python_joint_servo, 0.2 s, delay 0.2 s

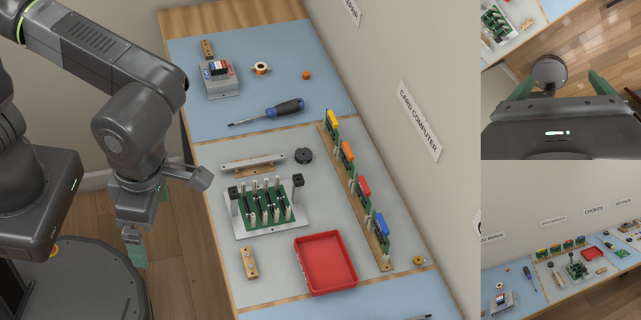R joints 20 20 80 0 80 -20, 454 -213 352, 0 0 -100, 0 -100 0, 110. Torso joints 486. Base. Camera 668 -687 1121, -10 63 -77, 99 17 0
arm.servo_j([0.349, 0.344, 1.403, 0.000, 1.396, -0.349])
arm.gripper.move(0.110)
torso.move(0.486)
base.move(0.000, 0.000, 0.000)

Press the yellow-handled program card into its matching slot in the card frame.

base.move(0.067, -0.041, 0.227)
